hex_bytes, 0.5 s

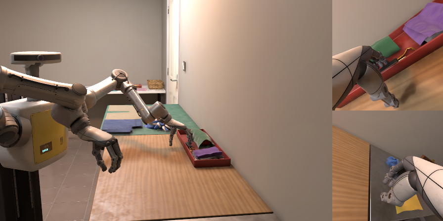R -183 388 931, 16 99 -5, 94 -17 -30, 22, tips 15 32 134, 25 69 135, 7 70 135, -12 70 132. L 84 541 1650, 10 100 1, -98 10 -14, 95, tips 10 4 134, 24 -106 135, 7 -107 135, -11 -107 131. Base. Camera 571, 0 21 98, 100 -1 0

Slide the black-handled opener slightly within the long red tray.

800800800800800800C908008008008008008008008008008008008008057FB7B27DE7F57FD1C080080080080C7FC80080180C80D800800800800800800
